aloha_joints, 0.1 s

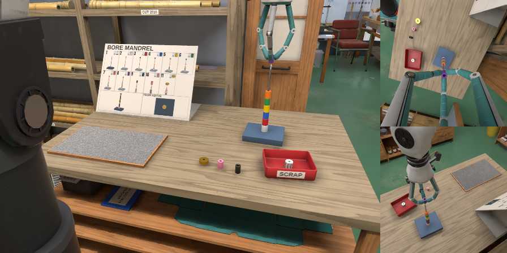R joints 59 42 -50 78 63 -101 45, 651 -383 1036, 0 0 -100, 94 -34 0, 11, tips 0 -11 199, 11 6 200, -10 7 199. Torso joints 527. Camera -212 -249 1210, 89 12 -43, 13 -99 -2
[1.023, 0.734, -0.879, 1.363, 1.102, -1.765, 0.793, 0.06, 0.000, -0.011, 0.199, 0.011, 0.006, 0.200, -0.010, 0.007, 0.199, 0.527]

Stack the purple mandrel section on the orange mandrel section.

[1.014, 0.735, -0.879, 1.365, 1.099, -1.757, 0.794, 0.00, 0.000, 0.004, 0.193, -0.011, -0.006, 0.189, 0.010, -0.002, 0.191, 0.527]
